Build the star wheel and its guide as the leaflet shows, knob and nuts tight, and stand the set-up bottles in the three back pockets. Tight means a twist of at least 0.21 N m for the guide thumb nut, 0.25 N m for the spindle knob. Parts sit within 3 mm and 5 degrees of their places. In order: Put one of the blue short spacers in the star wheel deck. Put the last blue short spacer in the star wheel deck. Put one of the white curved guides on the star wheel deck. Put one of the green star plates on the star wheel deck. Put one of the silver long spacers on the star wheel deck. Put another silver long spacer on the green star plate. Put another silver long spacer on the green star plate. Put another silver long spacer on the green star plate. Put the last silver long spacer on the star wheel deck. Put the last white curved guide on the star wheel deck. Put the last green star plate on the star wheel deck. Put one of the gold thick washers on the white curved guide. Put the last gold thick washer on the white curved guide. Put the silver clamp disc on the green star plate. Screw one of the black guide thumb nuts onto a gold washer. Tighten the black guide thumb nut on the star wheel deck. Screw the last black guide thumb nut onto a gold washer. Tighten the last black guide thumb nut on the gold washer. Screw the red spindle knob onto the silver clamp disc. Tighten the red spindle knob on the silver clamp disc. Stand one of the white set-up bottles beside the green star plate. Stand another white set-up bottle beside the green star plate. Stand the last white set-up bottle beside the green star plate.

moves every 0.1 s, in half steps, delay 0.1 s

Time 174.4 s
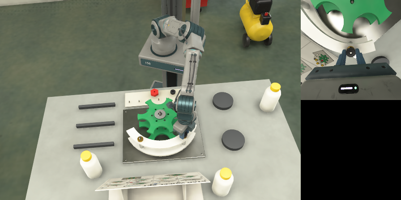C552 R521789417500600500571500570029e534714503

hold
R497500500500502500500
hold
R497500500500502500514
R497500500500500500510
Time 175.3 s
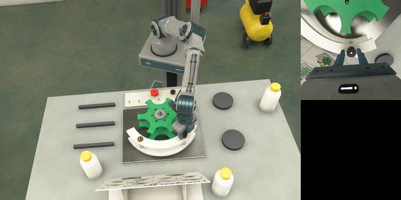C552 R521790417500600500571501570038e534714503

R500498500500420500500
R500498500500400500500
R500498500500396500500
R500500500500396500500
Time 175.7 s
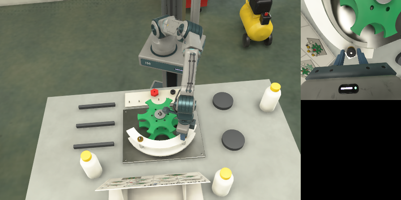C552 R521789417499600499512501599038e530711503

R500500500500396500500
R500500500500396500500
R500500500500398500500e483494497
R500500500501398499500
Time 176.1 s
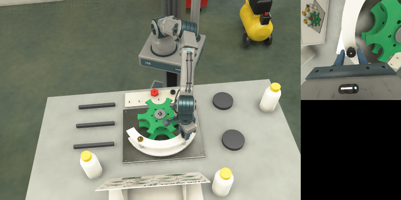C552 R521790417499600499448500585038e526709503

R499498501500396500500
R499498501500396500500
R500500500500404500500
R501502499500440500500
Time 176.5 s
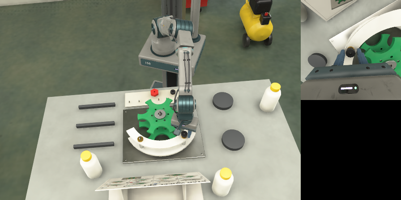C552 R521789417500600499402500518038e520708503

R500500500500478500500
hold
R499500501500500500462
hold
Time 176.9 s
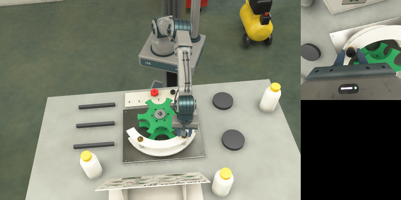C552 R521789417500600499400500508038e520707503

hold
hold
R499498499500508500500
R500498500500538500500
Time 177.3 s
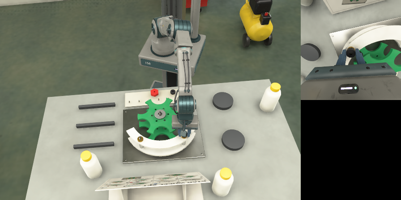C552 R521790417500600499400500508028e520707503

R500498500500570500500
R499498501500588500500
R500500500500588500500
R500500500500568500500e521508501
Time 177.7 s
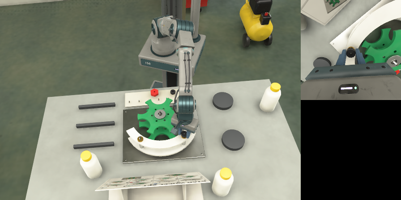C552 R521789417500600499421500561029e523708503

R500500500500546500500
R500500500500534500500
R501500501500530500500
R500500500500532500500
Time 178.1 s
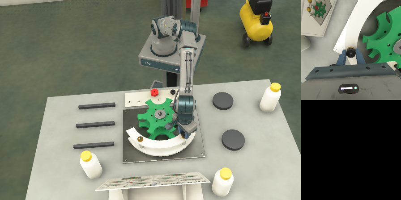C552 R520789417500600499441500580029e525709503

R500500500500530500500
R500500500500520500500
hold
hold
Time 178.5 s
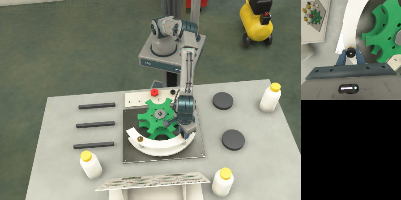C552 R520789417500600500452500588029e526710503

R500500500500544500500
R500500500500580500500
R501500499500560500500
R501500499500524500500
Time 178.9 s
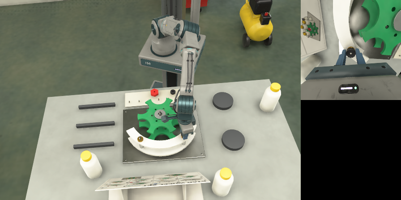C552 R521789418499600500486500599029e528711503

hold
hold
R501500499499500499514
R501500499499500499510
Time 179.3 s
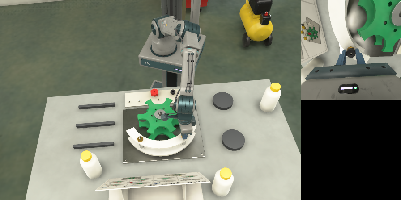C552 R521789417500600500489500599031e528711503

hold
hold
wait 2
R499474501
R499452507500498500505
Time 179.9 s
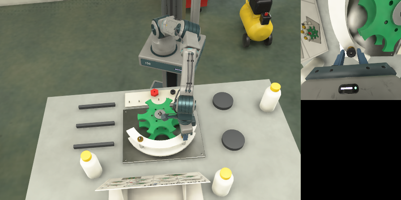C552 R521790417500600499489501599038e528710503

R496452533500490500500
R494470564500480500500
R493488588500472500500
R492504601501468501500
